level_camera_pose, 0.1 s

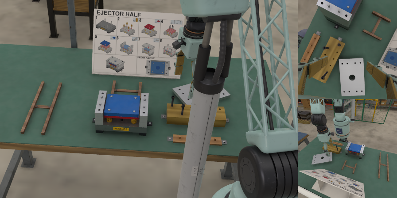R 201 958 1302, -4 100 -1, -29 -1 96, 156. Base. Camera 1069, 3 63 78, 100 -5 0
R550740576496600499471499596156 B500500500

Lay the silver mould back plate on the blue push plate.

R561741584497600502464497593156
